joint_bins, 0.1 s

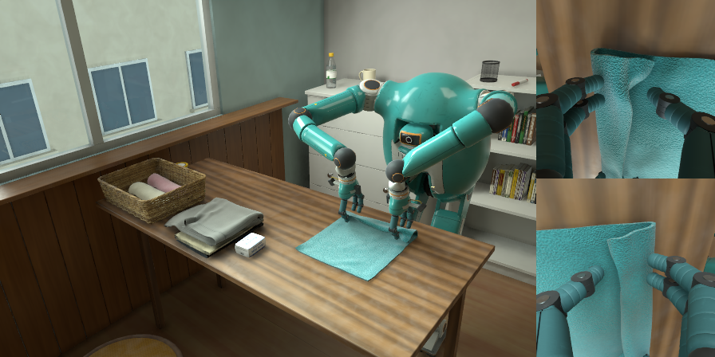R joints 90 48 -79 101 92 -83 -108, 417 -101 798, -22 -1 -98, -98 1 22, 46, tips 0 -32 145, 12 31 146, -12 30 146. L joints 117 43 -115 98 -64 57 63, 422 91 799, -23 0 -97, 97 0 -23, 46, tips 0 32 145, 12 -31 147, -12 -30 147. Torso joints 435. Base. Camera 1623 623 1557, -67 -62 -40, -66 75 -6

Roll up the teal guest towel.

128 130 127 135 120 131 135 93 128 128 128 128 128 128 128 128 128 132 129 124 136 118 120 139 93 128 128 128 128 128 128 128 128 128 128 128 128 128
